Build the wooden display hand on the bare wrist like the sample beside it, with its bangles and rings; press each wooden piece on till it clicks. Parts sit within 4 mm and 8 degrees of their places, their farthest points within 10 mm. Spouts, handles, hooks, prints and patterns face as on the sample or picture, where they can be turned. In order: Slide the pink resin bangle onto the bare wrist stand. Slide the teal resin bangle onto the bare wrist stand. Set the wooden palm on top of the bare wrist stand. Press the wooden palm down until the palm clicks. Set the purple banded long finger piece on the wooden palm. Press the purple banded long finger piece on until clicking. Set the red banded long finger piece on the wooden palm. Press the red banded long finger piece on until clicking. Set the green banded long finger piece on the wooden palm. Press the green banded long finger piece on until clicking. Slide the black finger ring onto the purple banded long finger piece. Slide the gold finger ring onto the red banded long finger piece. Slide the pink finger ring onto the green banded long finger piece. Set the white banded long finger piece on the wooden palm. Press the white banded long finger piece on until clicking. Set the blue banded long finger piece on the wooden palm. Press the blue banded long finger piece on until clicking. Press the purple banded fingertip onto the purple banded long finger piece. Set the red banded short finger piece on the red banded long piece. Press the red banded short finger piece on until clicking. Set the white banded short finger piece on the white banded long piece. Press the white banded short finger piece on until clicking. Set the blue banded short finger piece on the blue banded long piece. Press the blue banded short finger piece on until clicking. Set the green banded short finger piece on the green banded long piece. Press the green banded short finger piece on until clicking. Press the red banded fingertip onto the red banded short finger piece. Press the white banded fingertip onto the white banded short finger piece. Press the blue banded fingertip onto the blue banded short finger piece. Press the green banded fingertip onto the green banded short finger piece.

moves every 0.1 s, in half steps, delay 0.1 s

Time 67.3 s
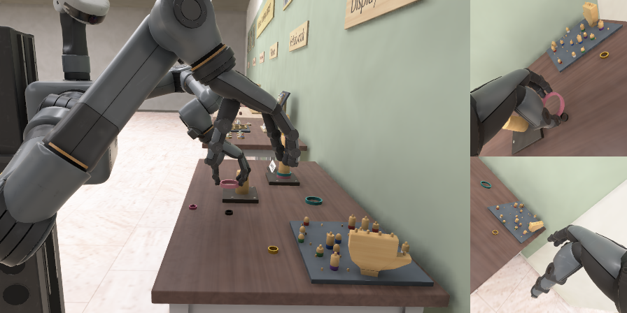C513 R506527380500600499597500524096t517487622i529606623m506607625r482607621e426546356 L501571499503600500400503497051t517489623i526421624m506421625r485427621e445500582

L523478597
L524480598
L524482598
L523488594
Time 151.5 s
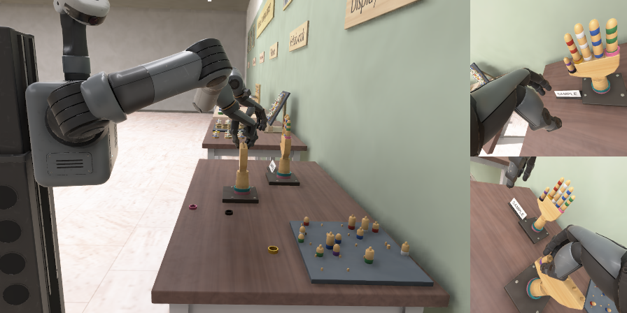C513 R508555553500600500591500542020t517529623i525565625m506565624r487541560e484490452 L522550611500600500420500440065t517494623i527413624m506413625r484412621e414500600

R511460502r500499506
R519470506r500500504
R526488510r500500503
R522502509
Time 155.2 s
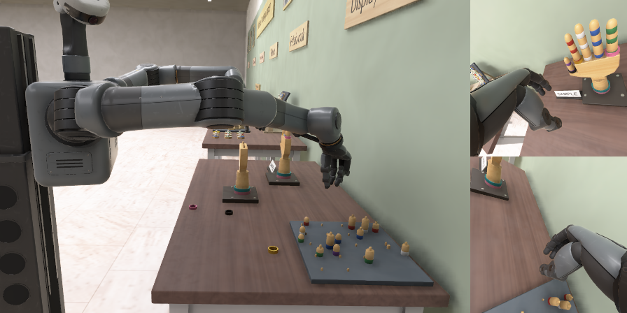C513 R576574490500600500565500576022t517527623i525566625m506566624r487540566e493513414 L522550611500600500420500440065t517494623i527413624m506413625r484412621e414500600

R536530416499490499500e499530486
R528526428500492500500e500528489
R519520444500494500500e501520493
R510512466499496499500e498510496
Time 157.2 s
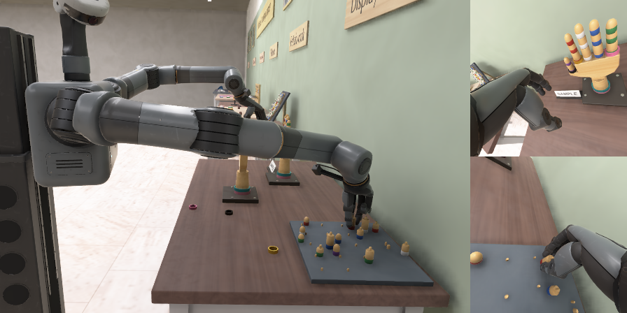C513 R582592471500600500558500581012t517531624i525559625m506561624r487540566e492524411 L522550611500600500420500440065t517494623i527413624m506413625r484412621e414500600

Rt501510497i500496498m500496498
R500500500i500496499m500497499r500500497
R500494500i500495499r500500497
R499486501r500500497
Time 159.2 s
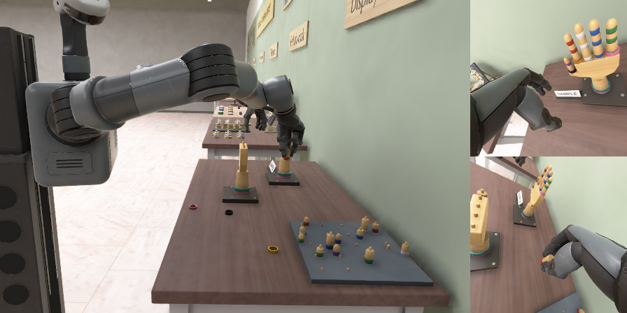C513 R537552516500600500558500581010t517533623i525558625m506560624r487542557e489495412 L522550611500600500420500440065t517494623i527413624m506413625r484412621e414500600

R432468571
R431470572
R430474571
R431476570e495478553
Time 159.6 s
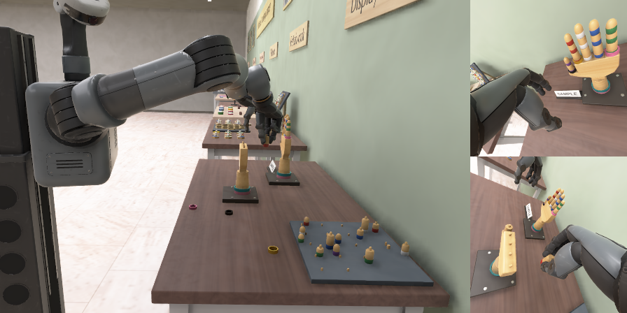C513 R522545532500600500558500581010t517533623i525558625m506560624r487542557e489491422 L522550611500600500420500440065t517494623i527413624m506413625r484412621e414500600

R432480568
R439488561
R455504543
R473514527
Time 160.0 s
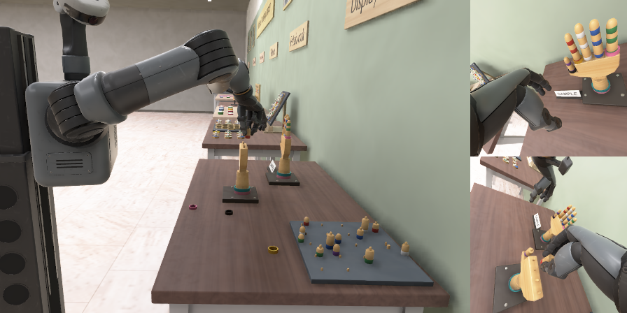C513 R509543545500600500558500581010t517533623i525558625m506560624r487542557e488488433 L522550611500600500420500440065t517494623i527413624m506413625r484412621e414500600

R488514510
hold
hold
hold
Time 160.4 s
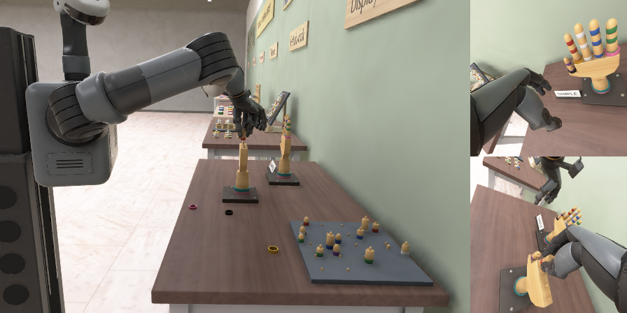C513 R507545546500600500558500581010t517533623i525558625m506560624r487542557e488489434 L522550611500600500420500440065t517494623i527413624m506413625r484412621e414500600

R500500500t502511497i499494498m500495498
R501504499
R501506499t502512497i499493498m500494498
R500508500r500501499
R500508500
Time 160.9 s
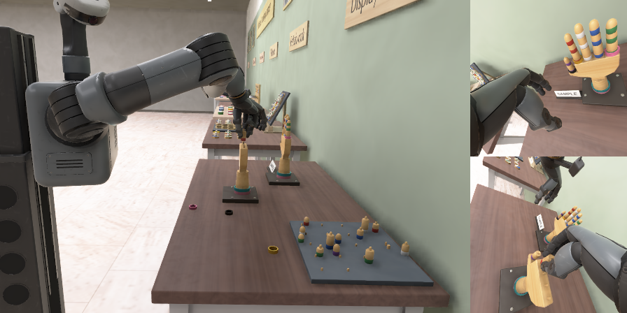C513 R508546546500600500558500581009t517533623i525558625m506560624r487542557e488489434 L522550611500600500420500440065t517494623i527413624m506413625r484412621e414500600

R500508500
R500510500
R500510500
R500508500
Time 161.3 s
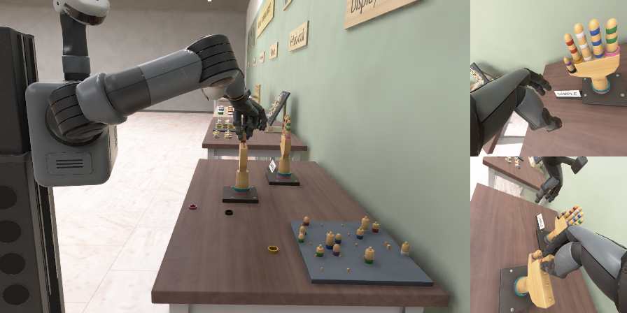C513 R508548546500600500558500581009t517533623i524558625m506559624r486543556e489490435 L522550611500600500420500440065t517494623i527413624m506413625r484412621e414500600

R500510497
R500512497
R500500500
hold
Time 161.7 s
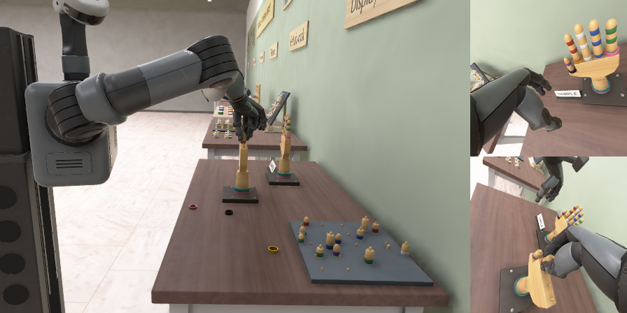C513 R508548546500600501558499582009t517533623i524558625m506559624r486543556e489490434 L522550611500600500420500440065t517494623i527413624m506413625r484412621e414500600

hold
hold
hold
hold
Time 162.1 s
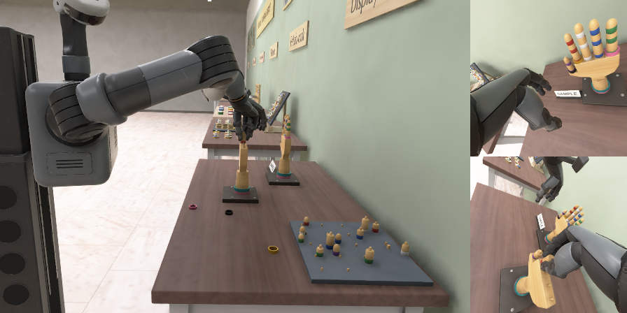C513 R508548546500600500558500581009t517533623i524558625m506559624r486543556e489490435 L522550611500600500420500440065t517494623i527413624m506413625r484412621e414500600

Rt501509497i500495498m500496498
Rt500503499i500498499m500499499
R501502499t500499500i500501500m500501500
Rt500499500i500502500
R500502500t500498500i500502500m500502500
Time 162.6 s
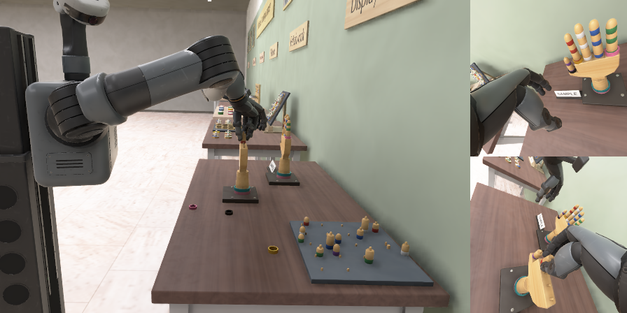C513 R508548546500600500558500581011t517532623i525559625m506560624r486543556e489490434 L522550611500600500420500440065t517494623i527413624m506413625r484412621e414500600

Rt500498500i500502500m500502500
Ri500502500m500502500
Rm500502500
R500496500t500498500i500505500m500503500r500498504
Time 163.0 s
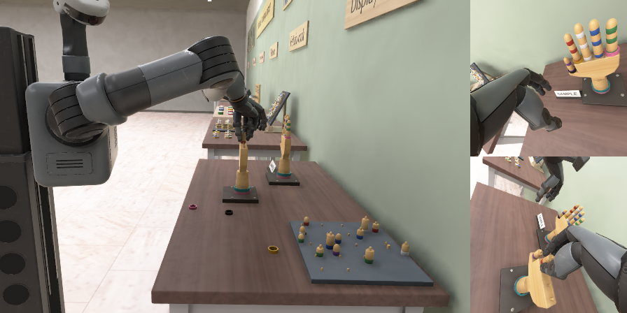C513 R508549546500600500558500581016t517530623i525562625m506562624r486543556e489490435 L522550611500600500420500440065t517494623i527413624m506413625r484412621e414500600

R499480499m500503500r500499505
R500462500t500498500r500499505
R506454505r500499506
R510458512r500499505
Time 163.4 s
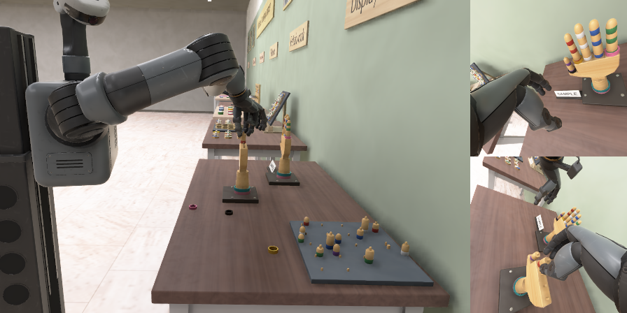C513 R508542547500600500558500581021t517528623i525566625m506565624r487542562e488488435 L522550611500600500420500440065t517494623i527413624m506413625r484412621e414500600

R516476518m500501500r500499505
R519494520499500499500
R512506511
R500510500
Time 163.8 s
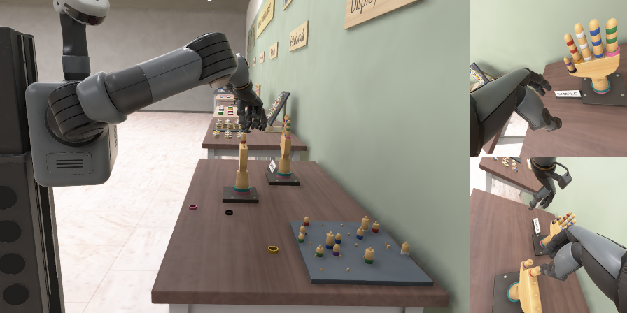C513 R511539550500600499558500581022t517528623i525566625m506566624r487541567e487489439 L522550611500600500420500440065t517494623i527413624m506413625r484412621e414500600

R496514496
R498516496
R500524497e501502499
R500530500t500498501
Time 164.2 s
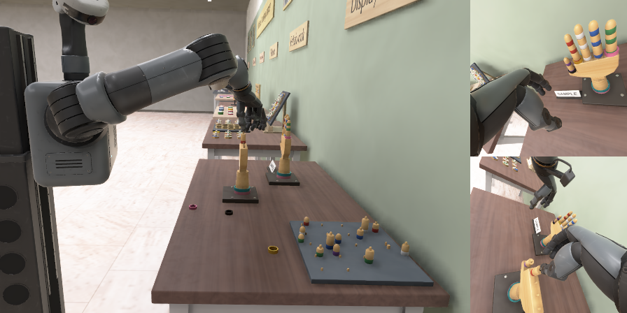C513 R511540550501600500558500581020t517530623i525566625m506566624r487541567e487489438 L522550611500600500420500440065t517494623i527413624m506413625r484412621e414500600

R501532501
Rt500496502
R503530500t501495502
Rt501494502
R503528500
R503514500t501493502
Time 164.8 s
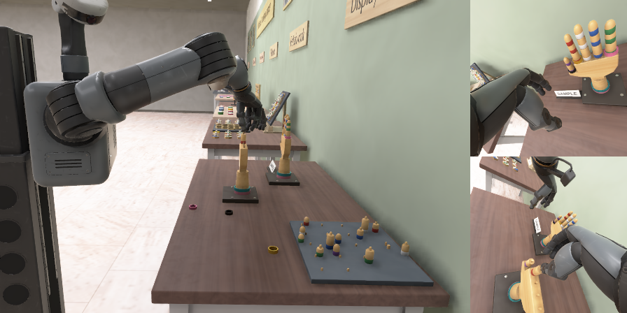C513 R511540550501600500558500581019t516530623i525566625m506566624r487541567e487489439 L522550611500600500420500440065t517494623i527413624m506413625r484412621e414500600

R504498498
R508488491500502500500t501492502
R513478477503504500500t500497500
R523488451503508500500t500502499
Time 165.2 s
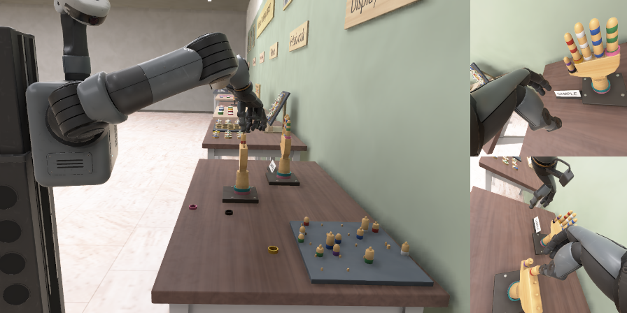C513 R512539548500600499559501581026t517524625i525566625m506566624r487541567e487488436 L522551611500600499420499440065t517494623i527413624m506413625r484412621e414500600

R536508428500512500500t499504499e503496440
R546522414500514500500e501498431
R548526412500516500500
R548530409500518500500
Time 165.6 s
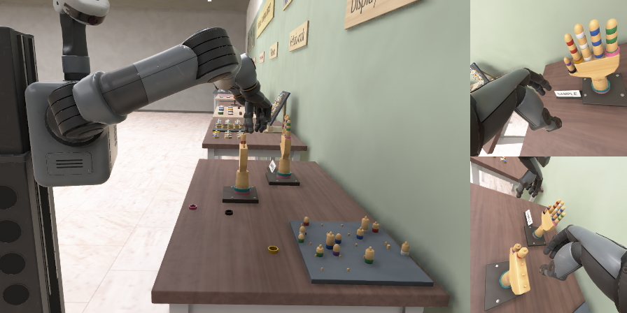C513 R521541533500600500566500575022t517527624i525566625m506566624r487541567e488488421 L522550611500600499420500440065t517494623i527413624m506413625r484412621e414500600

R548532409500520500500
R548532409499520501500e490510440
R548532409497520500500e488508443
R547534410499522499500e488512445
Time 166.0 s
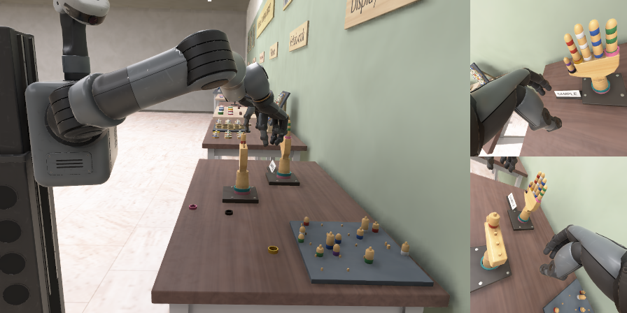C513 R532548512500600500577500564022t516527624i525566625m506566624r487541567e486491407 L522550611500600500420500440065t517494623i527413624m506413625r484412621e414500600

R547536410500522500500e486514447
R550534410500522500500e485516451
R548534412499522501500e485516457
R547536410499522501500e485514460
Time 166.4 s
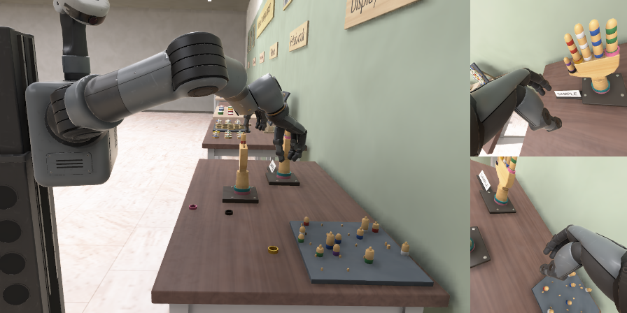C513 R543555493500600500586500550022t516527624i525566625m506566624r487541567e483494396 L522550611500600500420500440065t517494623i527413624m506413625r484412621e414500600

R547536410499522499500e484514461
R547536410499522499500e484516464
R547536410500520500500e486514471
R548536412500520500500
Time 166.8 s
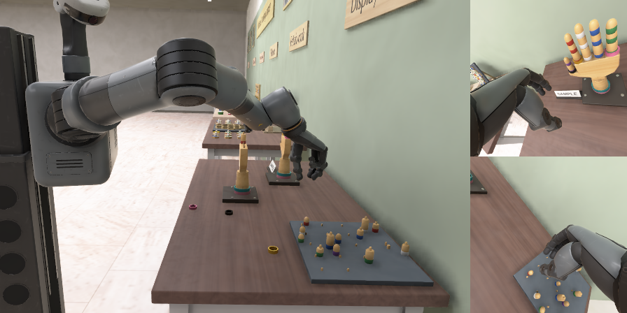C513 R553563473500600500594500535022t516527624i525566625m506566624r487541567e480498388 L522550611500600500420500440065t517494623i527413624m506413625r484412621e414500600

R547536410500522500500
R547534410500522500500
R547536410499520499500
R548536412499518499500
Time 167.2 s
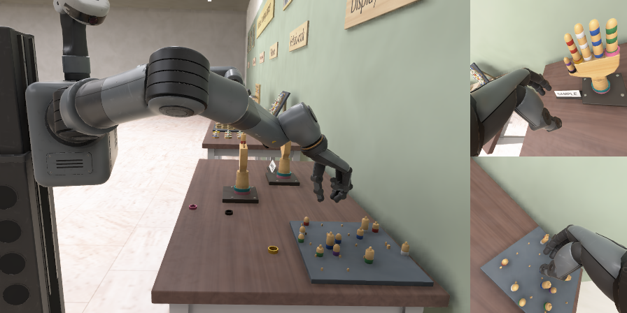C513 R564571453500600500598500520022t516527624i525566625m506566624r487541567e478502384 L522550611500600500420500440065t517494623i527413624m506413625r484412621e414500600

R548536412500518500500e498514493
R544534416500516500500e500510497
R541532423499514499500e504512501
R534524436499510499500
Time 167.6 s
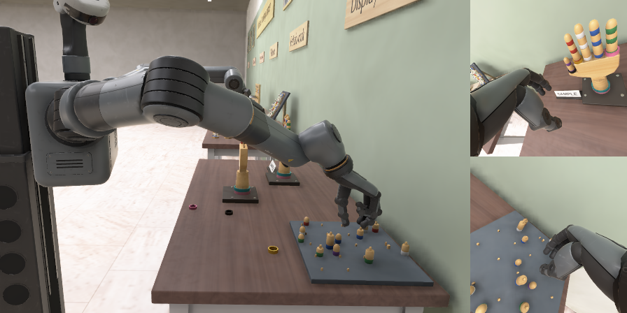C513 R574579434499600500600501507022t516527624i525566625m506566624r487541567e478505383 L522550611500600500420500440065t517494623i527413624m506413625r484412621e414500600

R525516455501508499500
R513508477
hold
R499498501499500499500
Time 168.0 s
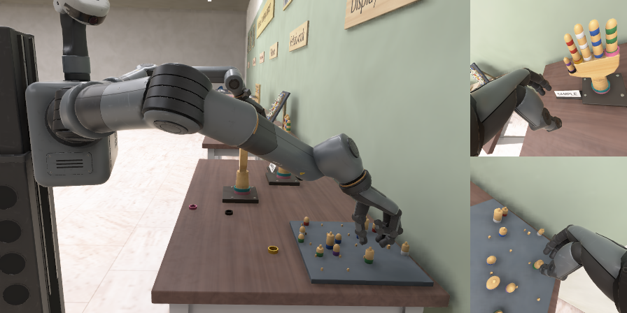C513 R579583426500600500600500502022t516527624i525566625m506566624r487541567e478506383 L522550611500600500420500440065t517494623i527413624m506413625r484412621e414500600

R499500501
hold
R500502500
R497508500
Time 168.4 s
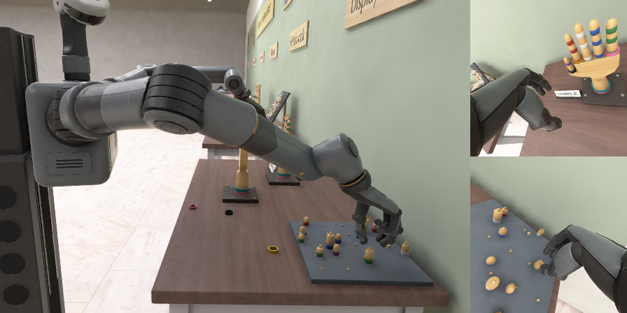C513 R579583426500600500600500502022t516527624i525566625m506566624r487541567e478507383 L522550611500600500420500440065t517494623i527413624m506413625r484412621e414500600

R494516503
R496524502
R497528500t500504500i500497500m500498501
R497528500t500506500i499494500m500496501
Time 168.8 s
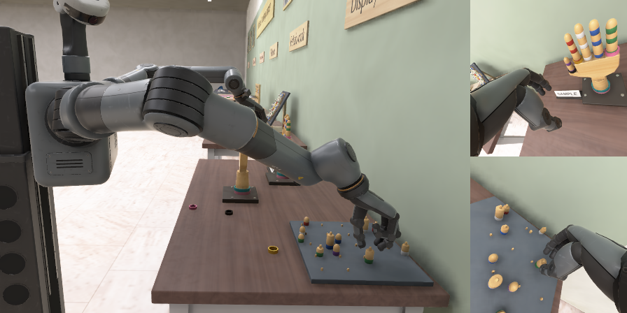C513 R578587427500600500600500502022t516528624i525566625m506566624r487541567e479509383 L522550611500600500420500440065t517494623i527413624m506413625r484412621e414500600

R499526501m500495500
R500518500t500506500i499494500m500494500
R500510500t500501500i500499500m500494500
Rm500495500
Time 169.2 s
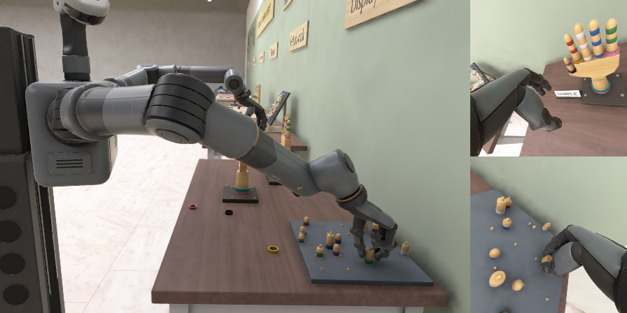C513 R578591427500600500600500502011t516533624i525560625m506561625r487541567e479510383 L522550611500600500420500440065t517494623i527413624m506413625r484412621e414500600

Rt501505498i500497499m500499499
Rt501510497i500495498m500498498r500500497
Rt501512496i500494498m500497497
Rt501511497r500500497
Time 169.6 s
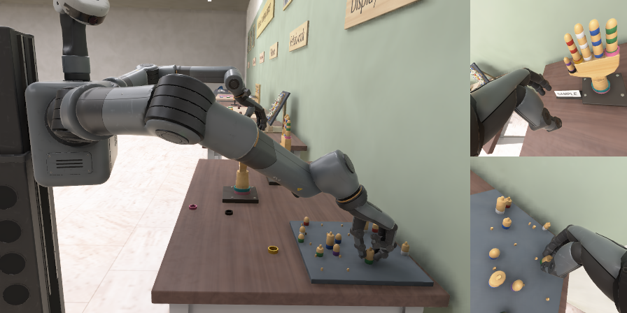C513 R578591427500600500600500502010t516533624i525559625m506560625r487541565e479510383 L522550611500600500420500440065t517494623i527413624m506413625r484412621e414500600

Rr500500497
R500496500r500500497
R500490500
R495476509m500496499r500500497
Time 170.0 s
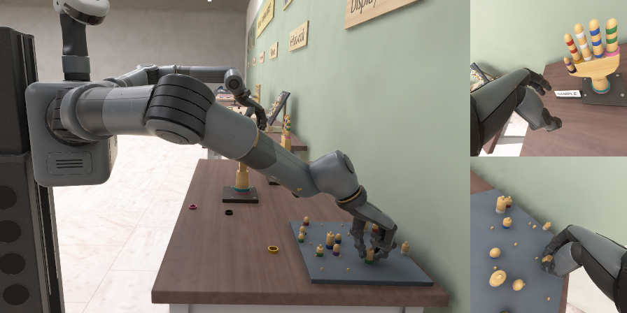C513 R578591427500600500600500502009t516534623i525559625m506560624r487541562e479510383 L522550611500600500420500440065t517494623i527413624m506413625r484412621e414500600

R487462520
R473452541
R459452560499500501500r500501498e493470499
R451454572
